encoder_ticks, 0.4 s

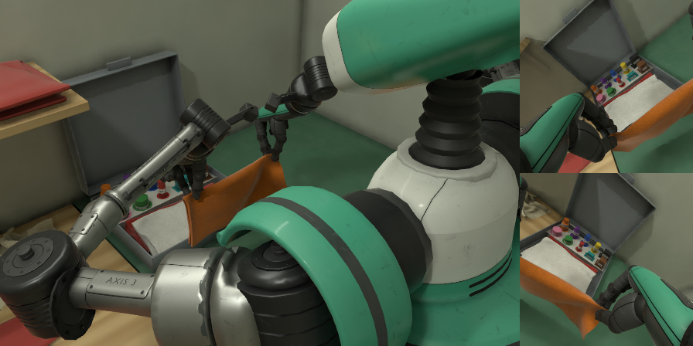R joints 101 59 -98 120 -122 65 -113, 506 -154 207, -1 5 -100, 100 6 0, 2, tips 15 29 125, 24 46 124, 7 48 126, -10 43 56, -22 41 51. L joints 78 37 -74 114 44 -87 73, 502 45 206, -1 -5 -100, -100 1 0, 0, tips 15 -30 124, 24 -46 124, 6 -45 124, -10 -43 56, -22 -42 51. Torso joints 259. Base. Camera -194 457 789, 63 -53 -56, -64 -77 0
3200,2719,929,3410,661,2783,760,2,15,29,125,24,46,124,7,48,126,-10,43,56,-22,41,51,2939,2468,1205,3345,2554,1063,2874,0,15,-30,124,24,-46,124,6,-45,124,-10,-43,56,-22,-42,51,259,0,0,2048

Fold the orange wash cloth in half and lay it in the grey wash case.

3185,2631,939,3300,666,2763,746,0,19,68,109,18,31,116,4,31,116,-10,43,56,-21,41,51,2939,2476,1218,3267,2563,1120,2805,0,19,-64,110,17,-32,118,4,-31,115,-10,-43,56,-21,-42,51,259,0,0,2048
